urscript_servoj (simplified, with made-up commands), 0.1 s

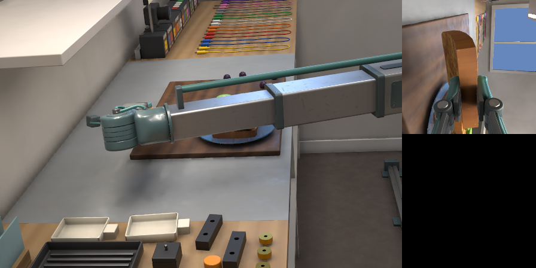R joints -21 90 199 200 -78 -109 4, 858 79 982, 2 -98 -20, 0 -20 98, 15. Torso joints 535. Base. Camera 446 1508 1538, 18 -90 -39, -98 -15 -10
servoj([-0.3584, 1.5752, 0.199, 0.200, -1.3546, -1.9072, 0.0704])
rq_move(216)
set_torso([0.535])
set_base([0.000, 0.000, 0.0000])

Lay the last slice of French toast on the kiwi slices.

servoj([-0.3585, 1.6361, 0.195, 0.196, -1.4052, -1.9199, -0.0031])
rq_move(218)
